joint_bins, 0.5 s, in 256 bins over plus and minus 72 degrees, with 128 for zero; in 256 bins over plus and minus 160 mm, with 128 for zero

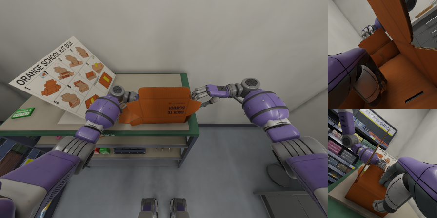R joints 50 36 -23 68 119 -87 -87, 477 -166 979, 0 64 -77, 1 77 64, 40, tips 15 19 124, 21 74 125, 4 74 125, -12 75 122. L joints 49 18 -24 67 94 -77 -83, 493 37 899, 2 -51 -86, -2 86 -51, 0, tips 22 -44 81, 17 -50 125, 6 -44 75, -10 -40 66. Torso joints 498. Base. Head 0 52. Camera 122 0 1384, 62 0 -79, 0 -100 0

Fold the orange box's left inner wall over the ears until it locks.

127 122 122 140 119 141 138 108 128 128 128 128 128 128 128 128 128 128 128 128 128 128 128 128 128 128 128 0 128 128 128 128 128 128 128 128 128 128 128 128 128 128 128 128 128 128
